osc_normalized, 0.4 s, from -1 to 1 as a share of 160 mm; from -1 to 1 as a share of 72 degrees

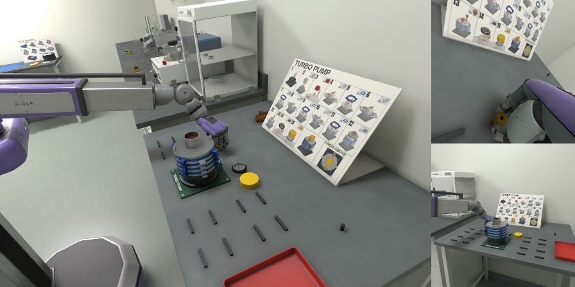R 738 -309 25, 0 1 -100, 49 -87 0, 16, tips 15 32 122, 23 63 123, 7 63 122, -8 30 72, -17 30 63. Base. Camera 359 -954 516, 41 73 -54, 83 -55 -11

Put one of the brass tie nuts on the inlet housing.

[-0.001, -0.001, 0.215, 0.000, 0.000, 0.000, 0.96, -0.017, -0.085, 0.045, 0.010, 0.051, 0.018, 0.002, 0.050, 0.020, 0.002, -0.008, -0.028, 0.001, 0.002, -0.017, 0.000, 0.000, 0.000]
